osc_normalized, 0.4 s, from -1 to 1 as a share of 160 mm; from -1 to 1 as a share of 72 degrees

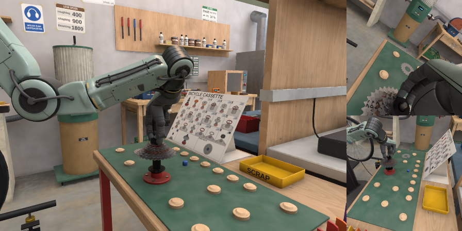R 598 58 144, 0 0 -100, -10 100 0, 34, tips 19 30 149, 31 83 150, 8 83 150, -14 51 67. Base. Camera 456 -625 340, 27 95 -18, 96 -28 0

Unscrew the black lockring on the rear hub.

[-0.001, 0.002, 0.002, -0.001, -0.001, -0.162, 0.32, 0.002, -0.025, 0.001, 0.001, 0.025, 0.001, -0.001, 0.027, -0.002, 0.000, 0.000, 0.000, 0.000, 0.000, 0.000]
